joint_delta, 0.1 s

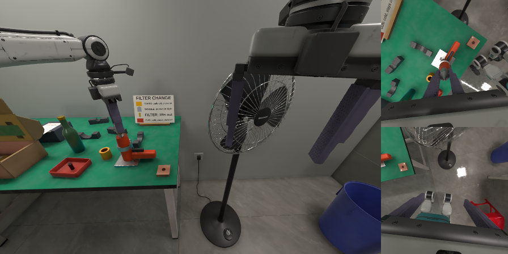R joints 140 18 -101 87 -43 98 -112, 370 -49 278, 0 0 -100, 0 -100 0, 128. L joints -32 128 35 82 122 -91 164, 466 422 171, 0 0 -100, -50 -87 0, 27. Torso joints 207. Base. Camera 156 29 420, 82 27 -51, 32 -95 0

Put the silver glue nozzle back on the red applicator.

R499501500502499498501500 L487487514511485504508490 T501 B500500500
